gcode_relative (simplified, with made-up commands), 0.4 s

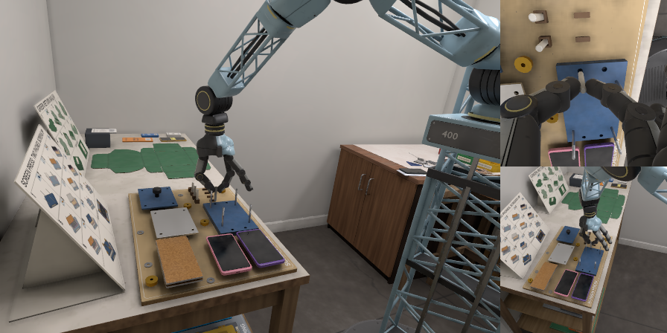R 554 -532 87, -8 2 -100, -95 30 8, 3, tips 0 -16 176, 30 103 173, 0 11 178, -30 103 173. Camera 1022 241 472, -58 -75 -32, -81 58 9

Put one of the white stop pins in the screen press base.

G91 G1 X0.1 Y0.3 Z-2.2 A0.0 B0.0 C0.0 S0.0
M100 (index) 0.0 -5.3 2.4
M100 (ring) 0.0 -5.3 2.4
